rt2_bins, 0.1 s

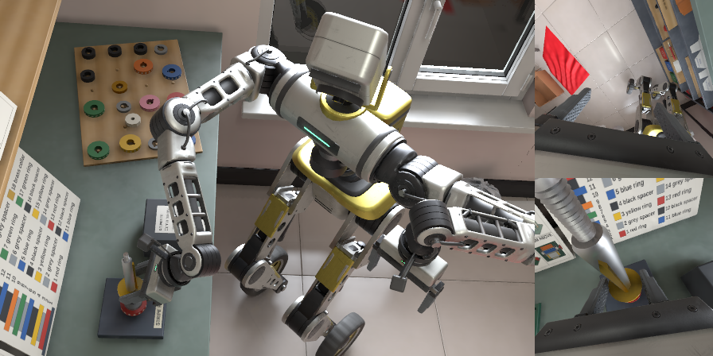R 573 -79 110, 43 -56 -71, -80 -60 0, 54. L 260 338 285, 0 0 -100, 0 -100 0, 110. Base. Camera 914 493 1323, -49 -38 -78, -69 71 9

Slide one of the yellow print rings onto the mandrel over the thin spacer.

0 128 128 118 128 128 128 151 128 128 128 128 128 128 0 128 128 128
